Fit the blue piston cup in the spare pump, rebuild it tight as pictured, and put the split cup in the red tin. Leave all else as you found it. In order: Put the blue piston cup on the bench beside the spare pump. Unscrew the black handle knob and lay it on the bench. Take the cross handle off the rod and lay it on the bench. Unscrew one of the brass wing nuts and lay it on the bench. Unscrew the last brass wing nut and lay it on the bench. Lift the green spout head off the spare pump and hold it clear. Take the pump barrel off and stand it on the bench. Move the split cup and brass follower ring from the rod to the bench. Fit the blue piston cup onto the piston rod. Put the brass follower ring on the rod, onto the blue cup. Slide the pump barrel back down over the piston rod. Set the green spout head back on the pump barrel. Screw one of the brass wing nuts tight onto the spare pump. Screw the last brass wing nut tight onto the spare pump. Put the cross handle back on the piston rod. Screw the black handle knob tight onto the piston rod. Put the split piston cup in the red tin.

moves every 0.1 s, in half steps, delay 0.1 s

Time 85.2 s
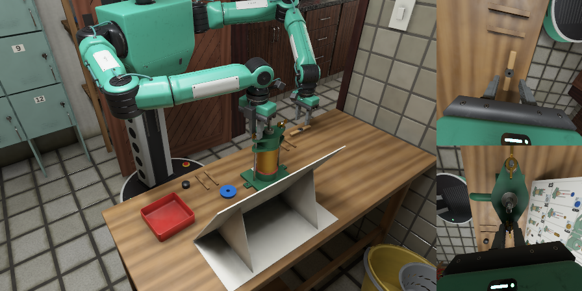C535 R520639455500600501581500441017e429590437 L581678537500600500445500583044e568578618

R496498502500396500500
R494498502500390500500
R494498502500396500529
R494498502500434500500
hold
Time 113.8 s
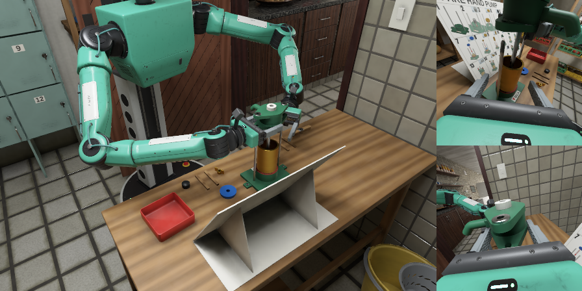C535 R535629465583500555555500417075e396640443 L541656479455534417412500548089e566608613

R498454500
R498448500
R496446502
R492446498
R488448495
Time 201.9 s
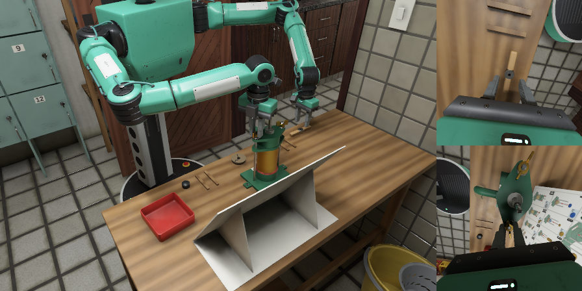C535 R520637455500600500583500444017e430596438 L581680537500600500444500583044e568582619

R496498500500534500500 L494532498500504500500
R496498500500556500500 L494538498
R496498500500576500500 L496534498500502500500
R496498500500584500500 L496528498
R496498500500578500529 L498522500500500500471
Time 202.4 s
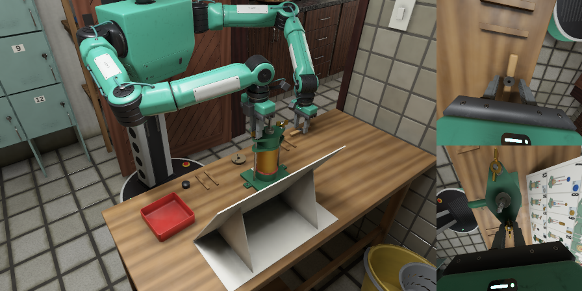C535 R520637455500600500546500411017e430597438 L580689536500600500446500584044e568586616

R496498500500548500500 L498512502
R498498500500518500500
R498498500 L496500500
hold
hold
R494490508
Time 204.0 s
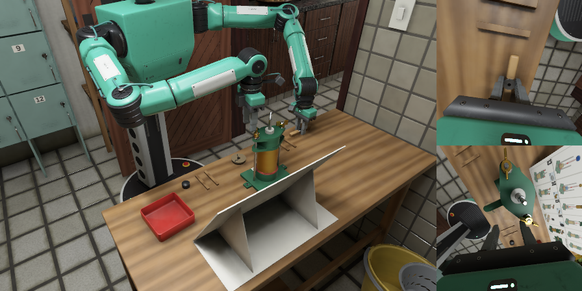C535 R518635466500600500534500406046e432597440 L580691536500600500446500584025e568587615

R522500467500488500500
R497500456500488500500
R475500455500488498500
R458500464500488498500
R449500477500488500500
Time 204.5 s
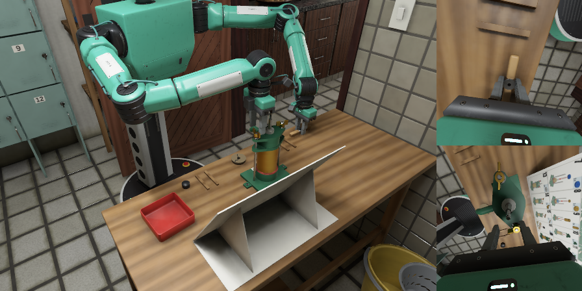C535 R521635459500600500545500410045e431596439 L580691536500600500446500584025e568587615

R450498501500488500500
R461498524500488500500
R482498539500488500500
R502498542500488500500
R522498539500488502500
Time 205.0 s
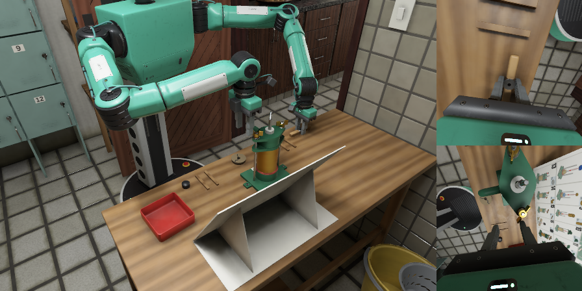C535 R511635461501600500556499417046e424597435 L580691536500600500446500584025e568587616

R536498528500488502500
R540500506500488500500
R535500482500488498500
R518498463500488498500
R499498454500488498500
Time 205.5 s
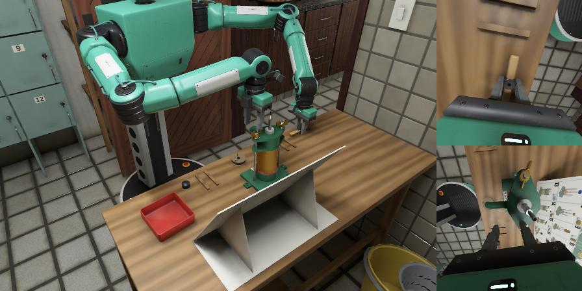C535 R519636464500600500564500423045e431596439 L580691536500600500446500584025e568587615

R477498453500488498500
R462498458500488500500
R451498479500488500500
R452498505500488500500
R465498524498488500500
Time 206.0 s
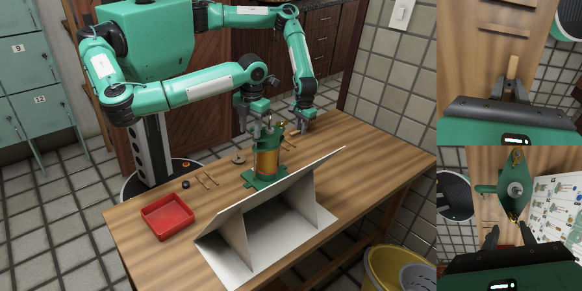C535 R514636455501600500573500431046e424595435 L580691536500600500446500584025e568587616

R480500537500488500500
R501500544500488500500
R520498541500488502500
R535498522500488502500
R542498502500488500500
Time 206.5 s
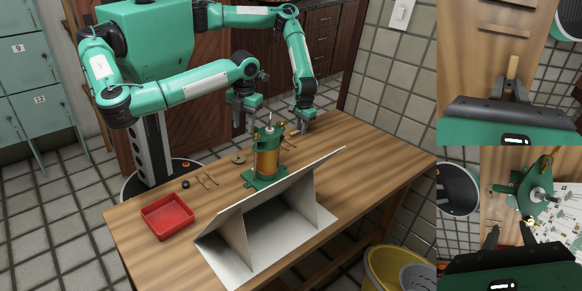C535 R511636463500600500580500440046e424596435 L580691536500600500446500584025e568587616

R535500478500488498500
R522500463502488498500
R499498452500488498500
R479498451500488498500
R462500462500488500500
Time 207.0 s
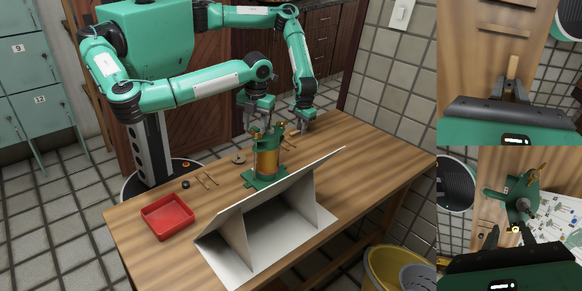C535 R519636458500600500587500450046e429595437 L580691536500600500446500584025e568587615

R453500481498488500500
R454498507498488500500
R463498526500488500500
R484498539500488500500
R507498544500488500500
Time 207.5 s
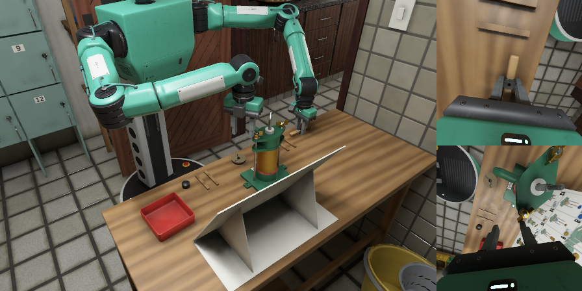C535 R509636455501600500592499460046e419595433 L580691536500600500446500584025e568587616

R524498539502486500500
R534498526502486500500
R538500500500488500500
R535500478500488500500
R520500461500488500500
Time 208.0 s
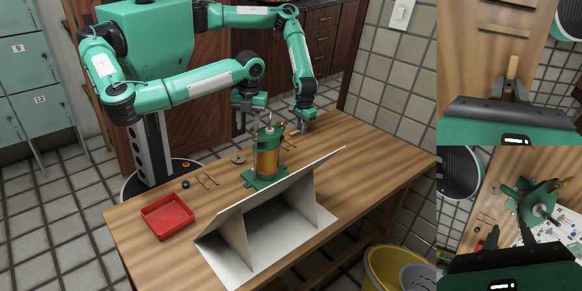C535 R515636462500600500596500472045e427595436 L580691536500600500446500584025e568587615

R507500446500488496500
R492500434498490496500
R482500427494496496500
R484502429492504496500
R490502434490510497500
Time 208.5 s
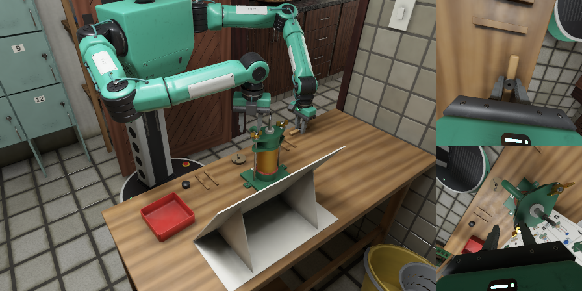C535 R516636459499600505599502489044e426595436 L580691538500600500446500584025e568588616

R513510451
R534518468
R532520470486516497468
hold
hold
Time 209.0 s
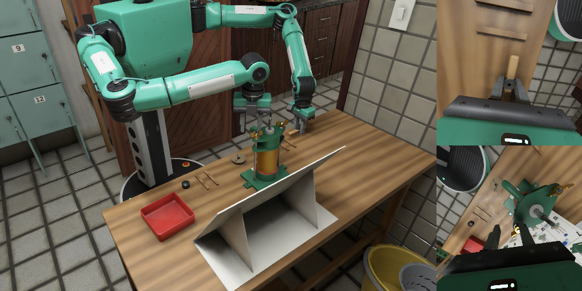C535 R516636459500600505599501488037e428595437 L578690536501600500447500585025e568588614

hold
hold
hold
hold
R497506480
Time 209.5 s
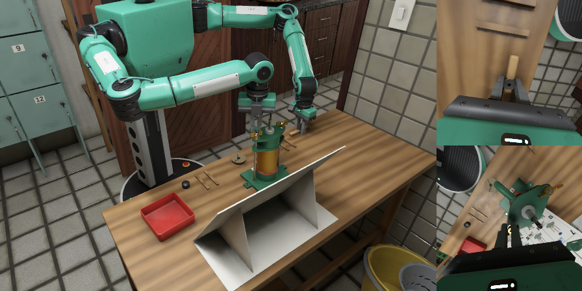C535 R520636459501600503599500487008e430594438 L580691537500600500446500584025e568588615

R497494488
R497482488
R497472484496504498527
R499462476
R500454466494506496500
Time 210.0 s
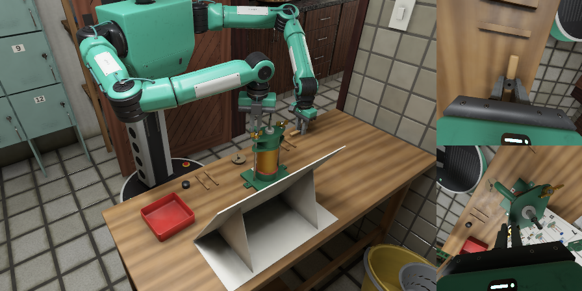C535 R520636459499600503599502486010e430594438 L580691536500600500446500584025e568587615

R514454465
hold
hold
hold
hold
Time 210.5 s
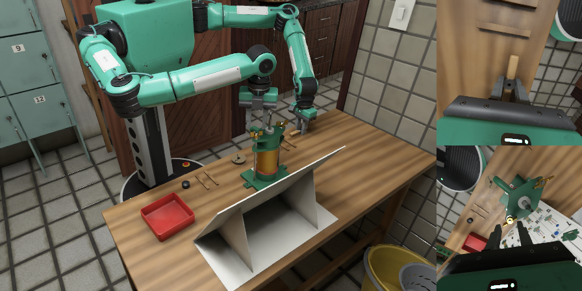C535 R520630455499600501599501484035e430590437 L580691536500600500446500584025e569587615

R496496502498500498500
hold
R498500500500506500500
R498502500500538500500
R498504500498574500500e504512504
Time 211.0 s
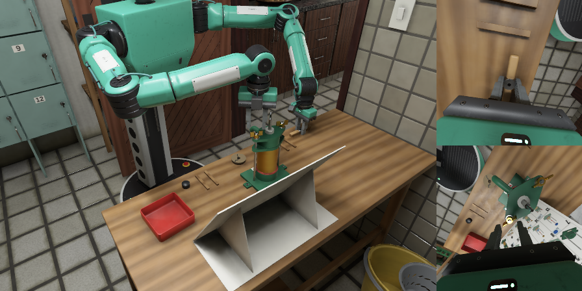C535 R520630455500600500598500478035e430590438 L580691536500600500446500584025e568587615

R496504502498596500500
R496504502500604500500
R498504502500606500500
R498506502500596500500
R498514500500558500500
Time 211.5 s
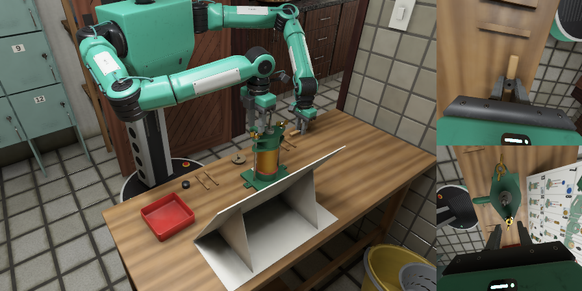C535 R520631455500600499549500413035e430593438 L580691536500600500446500584025e568587616

R496522500500520500500
R496524500500504500500
R496520500
R498514500
R498510500500500498474
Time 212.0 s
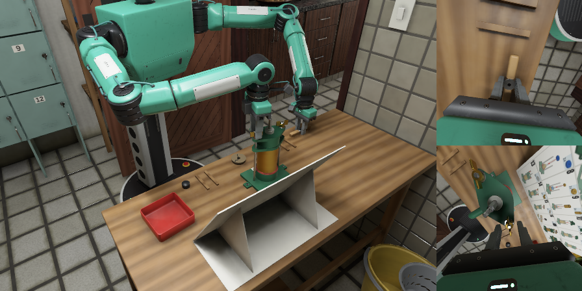C535 R520637455499600500524500403035e430596438 L580691536500600500446500584025e568587616

hold
hold
hold
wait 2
R498498500500514500500
R498498500500530500500
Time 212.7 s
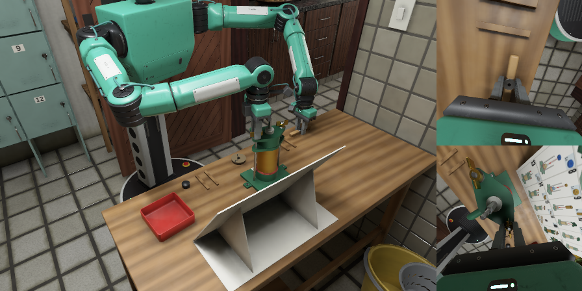C535 R520638455500600499524499403017e430597438 L580691536500600500446500584025e568587616

R496498500500538500500
R496498500500540500500
R498498500500538500500
R498498500500538500500
R498498500500538500500
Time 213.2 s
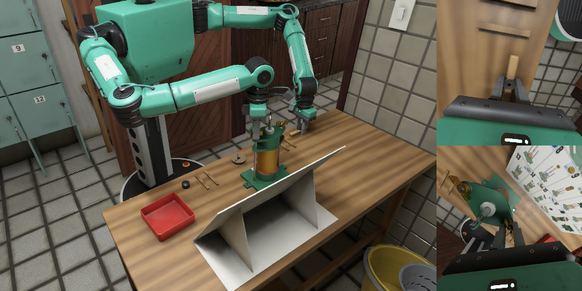C535 R520638455500600500491500400016e430598438 L580691536500600500446500584025e568587616

R498498500500538500500
R498498500500538500500
R496498500500538500500e502512504
R496498500500530500500
R498498500500488500500 L498496500
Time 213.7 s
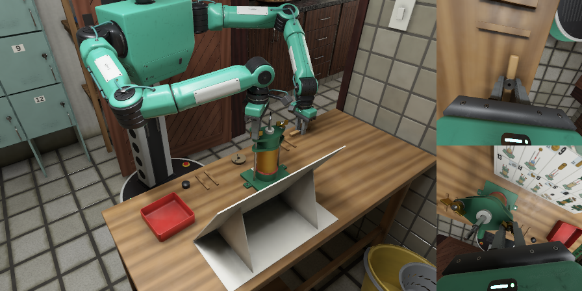C535 R520638455500600500459500409017e430599439 L580691536500600500446500584025e568587616

hold
hold
hold
hold
R496498500500498500520 L496474498
R496494500 L492448494
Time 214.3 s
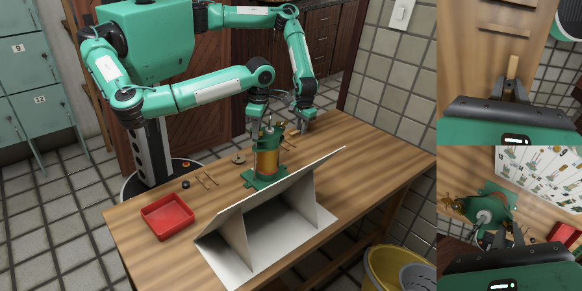C535 R520638455499600500464500407016e430599439 L580691536500600500446500584025e568587616

R496474500 L481430477
R494454500500500498508 L468422460
R490454501500494498500e502472496 L457422444
R480466499500486500500e487464489 L450424437
R462494496500472500500e473472482 L450428433500498500500
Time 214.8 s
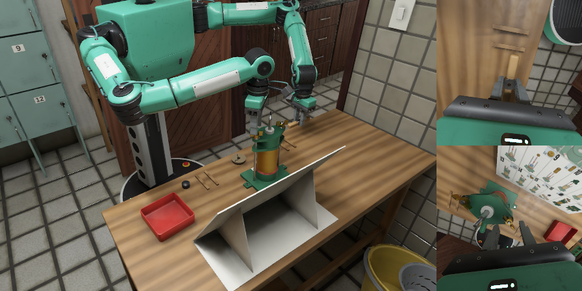C535 R520631456500600500466500406044e430595438 L574673528500600500446500584025e568580613

R446522497500458500500 L450428433
R430544496500446500500 L450428435e490466438
R420558497502438500500 L448426435e486462435
R414562497502434500500 L448426433e484466435
R414560497500432500500 L450428435500498500500
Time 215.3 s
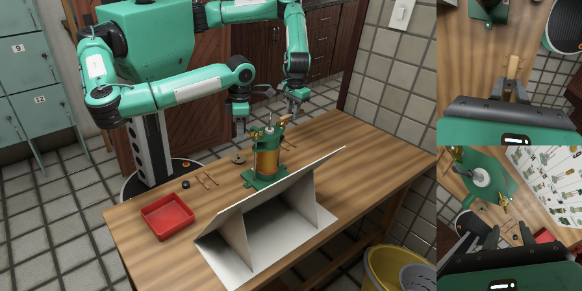C535 R502640454500600500515500401044e410597430 L559652508500600500446500584025e565568595

R414560499500432500500 L452428435
R414562499500432500500 L450428437
R414562497500432500500 L450428435
R414562497502432500500 L452428437
R416560499502432500500e418526501 L450428437
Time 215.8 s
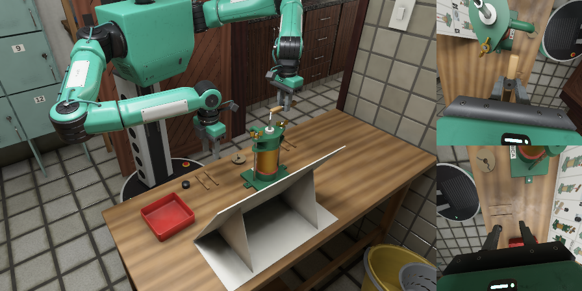C535 R478658453500600500572500431044e387603427 L546632489500600500445500583025e559560578

R418560499500432500500 L450428437
R428562498500440500500 L452430437500498500500
R442558499500454500500 L456436440
R466548502500472500500 L463456450e461484446
R486534503500488500500 L470476460e467492458
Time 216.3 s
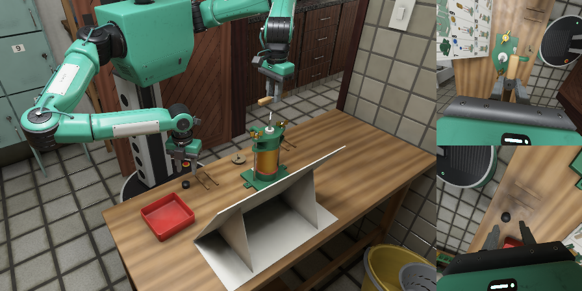C535 R459675452500600500597500478044e370608428 L533614471500600501444499583025e548553562

R496516502 L483494481e482502473
L496502496e493504490
L500504504
L500502504
L498502504
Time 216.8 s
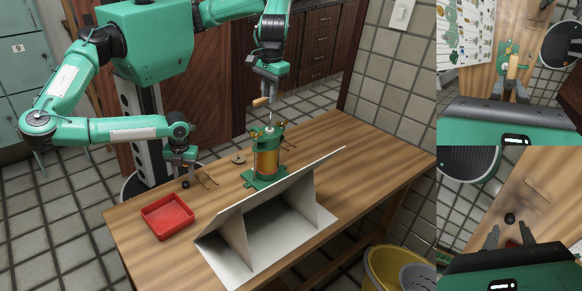C535 R458679452500600501598500481044e370609428 L530613467500600501444499583025e546553559

L498504502
hold
L500500504
hold
hold
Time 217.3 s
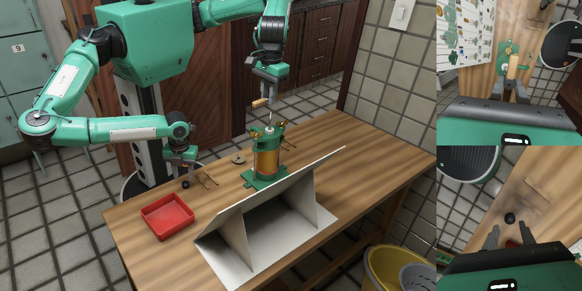C535 R458679452500600501598500480044e370609428 L530614467500600501444499583025e546553559

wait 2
L500498504
R504498504 L502498506
hold
R502498504
L500498504
hold
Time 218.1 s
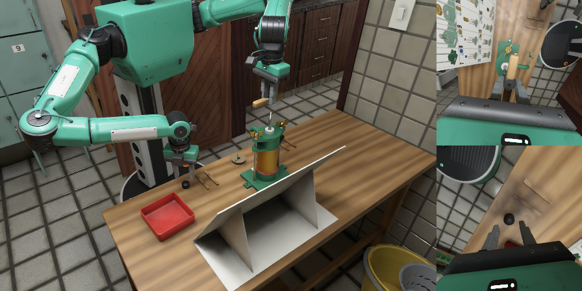C535 R459679453500600501598500480044e370609428 L531614467500600501444499583025e546553559

hold
L502500502
L504504498
L506506496
L506506498
L504504498
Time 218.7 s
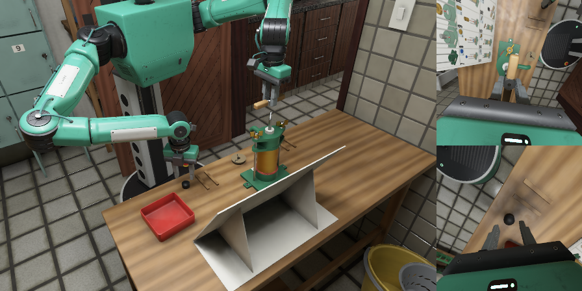C535 R459679453500600501598500480044e370609428 L532616466500600501444499583025e546554558

L504504498
L504506498
L504508500
L504508502
L502508502
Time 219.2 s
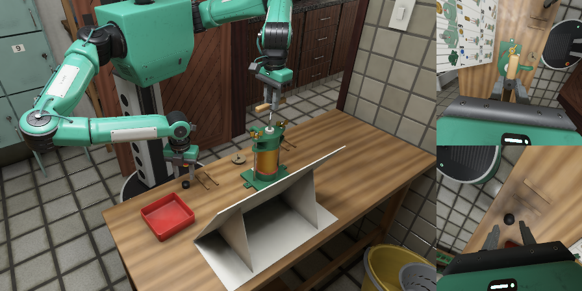C535 R459679453500600501598500480044e370609428 L533618465500600501444499583025e546556557

L500508502
L500508504
L500508504
L500508504
L498506504
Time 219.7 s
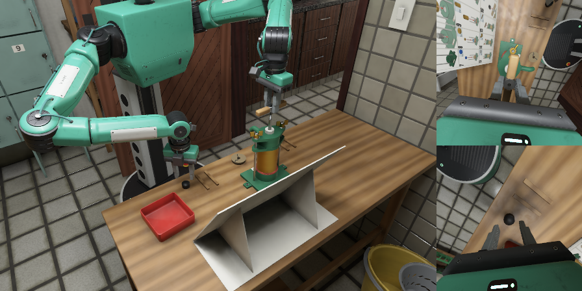C535 R459679453500600501598500480044e370609428 L533621465500600501444499583025e546557557

L500506504
L500508502
L500508502
L498508504
L498508504
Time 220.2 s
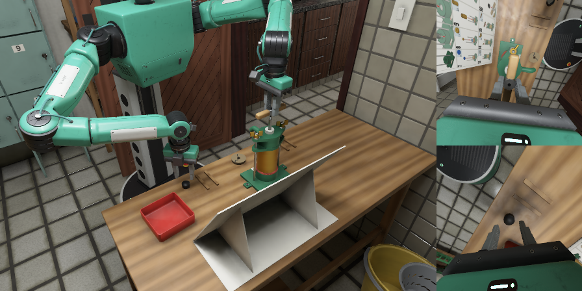C535 R459679453500600501598500480044e370609428 L533624465500600501444499583025e546559557

L500508504
L500506502
L500506502
L500508504
L500508504
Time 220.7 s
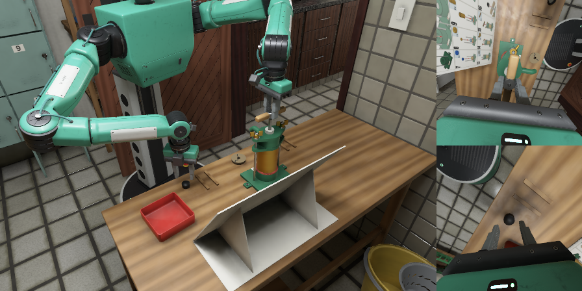C535 R459679453500600501598500480044e370609428 L533627465500600501444499583025e546560556

L500508504
L500508502
L500504502
hold
L498500504
hold
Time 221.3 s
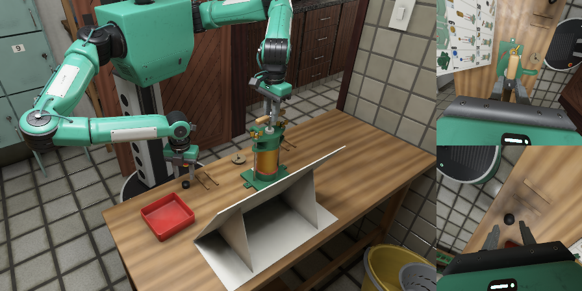C535 R459679453500600501598500480044e370609428 L533629465500600501444500583025e547561556

hold
R498514504 L500500504500500500519
R498532504498498500500 L500494504
R500538502 L500474502
R500534502 L500452502498500502500
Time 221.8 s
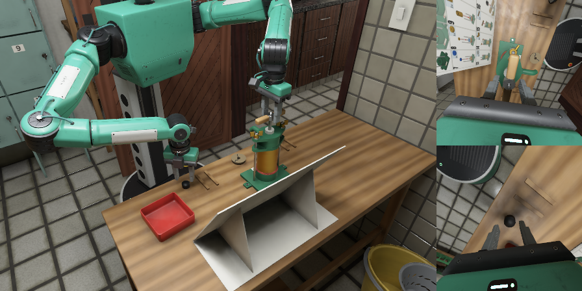C535 R459684453500600500598500481044e371611429 L533628465500600501444499583044e547560556

R498530504 L502444506492500508500
R500522502500500500476 L509448510485500521500
R502510504 L517466515474500540500
R500502504 L525488521463500554497
L538506530456500567500e568598602
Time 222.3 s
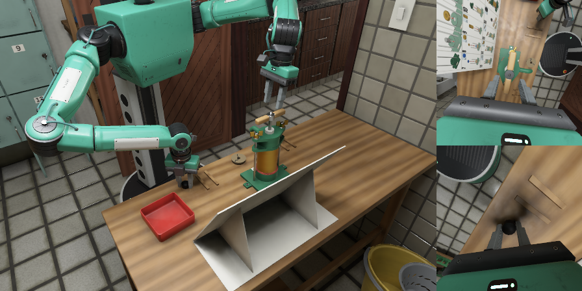C535 R459690453500600500598500481029e372614430 L535616466484598489444500583044e553561565

L550514539452500573500
L559522545450498575500
L561526545450498573500
L550524537456498563500
L529520524467500548500
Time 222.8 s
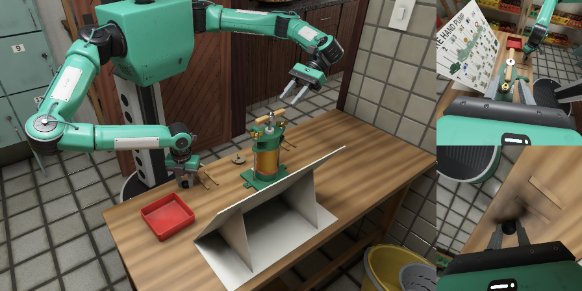C535 R459690453500600500598500481029e371613430 L548620476431555453443500582041e566593593

L502514504480500529500
L485512491489500515500
L486506493496500506500
L492502500500500502500
hold
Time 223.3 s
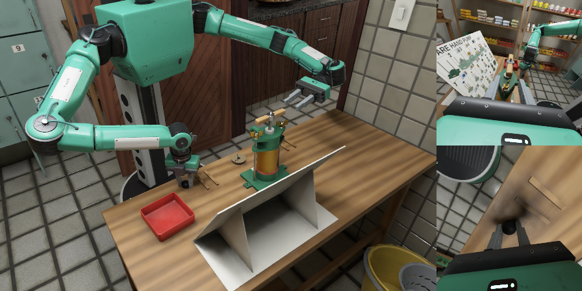C535 R459690453500600500598500481029e371613430 L551625477421526445443500582041e563609596

hold
L500498500
hold
R500488500 L490500495
R500466500 L473502486
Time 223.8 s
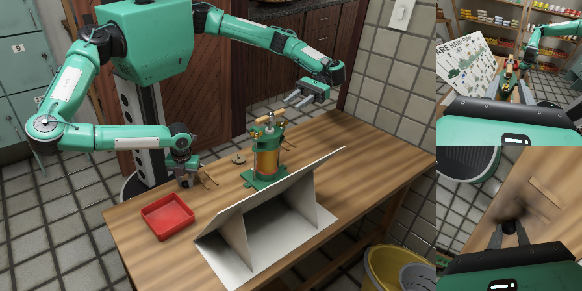C535 R459690453500600500598500481029e371613430 L551625477421526445443500582041e563609596

R510440503500494500500 L463506478500502500500e495502476
R526422504498482500500 L463506476e494500472
R543412508500472500500 L469506478
R553410509500466500500 L473506484
R557410511500464500500 L479504491500500500468
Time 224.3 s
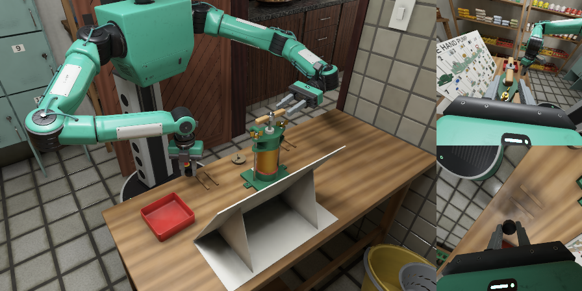C535 R464673454500600500600500493029e376607428 L543626471420526445443500582041e562609592

R559410511500462500500
R559412511500462500500 L498498502
R559412511500462500500
R559412509498462500500
R559414509498462500500e564456504
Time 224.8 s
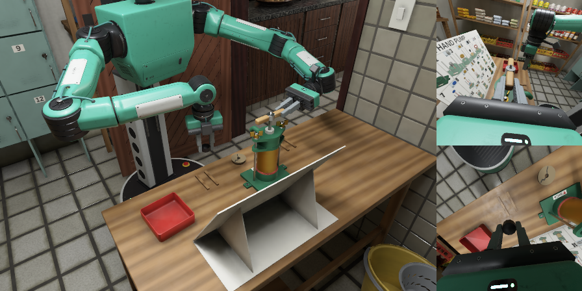C535 R480649456500600500596500530029e393598426 L540627470420526445443500582017e562610591

R563416510500460500500e567454508
R567420512500458500500
R573424512500454498500
R579430513500450498500
R583438513500446500500
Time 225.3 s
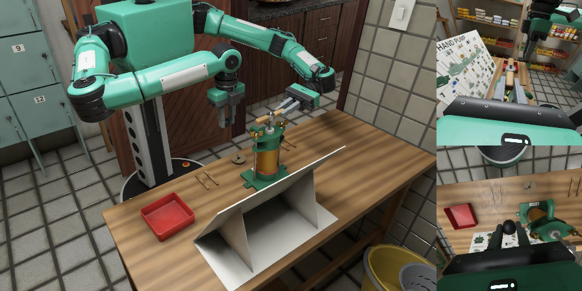C535 R499626459500600500576500565029e412586430 L540627470420526445443500582017e562610591

R587446515500442500500
R587448513498442498500
R587450513498444496500
R579462511500448498500
R567482510498454498500
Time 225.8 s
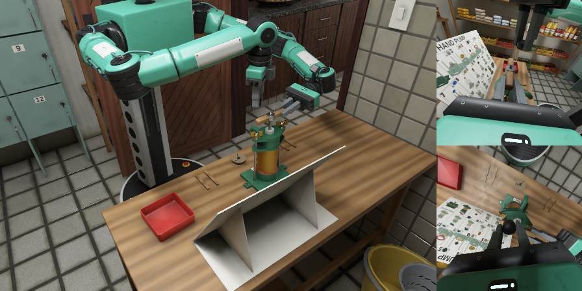C535 R523611462500600500532500595029e435576441 L540627470420526445443500582017e562610591

R545498507498468498500
R518504503
R500504498
R496504498
R496504500
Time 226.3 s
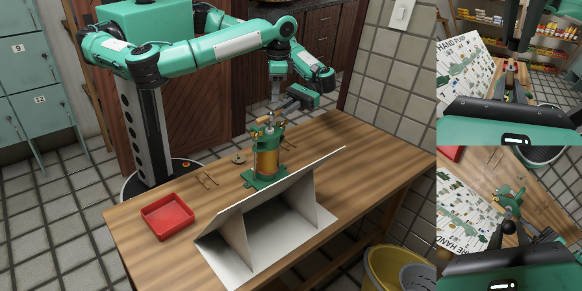C535 R534610464500600500509500600029e444574448 L540627470420526445443500582017e562610591

R496504502
hold
R498500500
R498500500500498500500
hold
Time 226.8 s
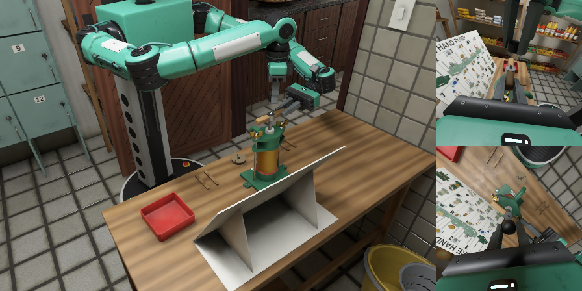C535 R534611464500600500509500600029e444575447 L540627470420526445443500582017e562610591

hold
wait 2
R494498500 L496498500
R494498498 L496498498
hold
R496498500
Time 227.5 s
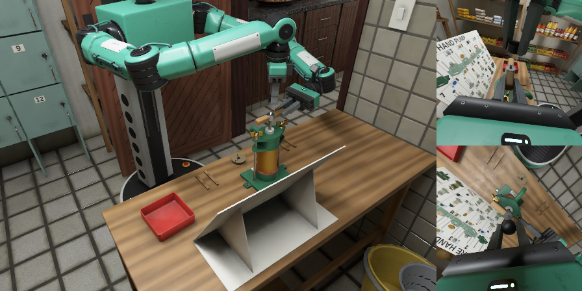C535 R534611464500600500508500600029e444575447 L540627470420526445443500582017e562610590

L496498500
hold
R496500500
R494506500
R494508500
R496508500
R496510498
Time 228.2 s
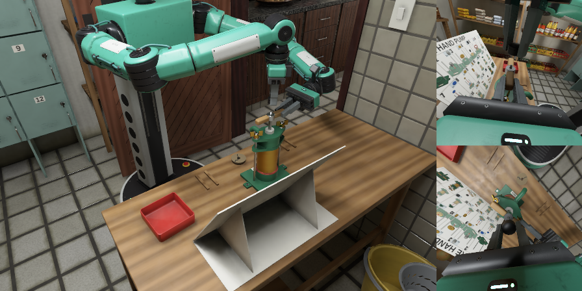C535 R533612464500600500508500600029e443576447 L540627470420526445443500582017e562610590

R494510498
R494508500
R496508500
R498508500
R498508500
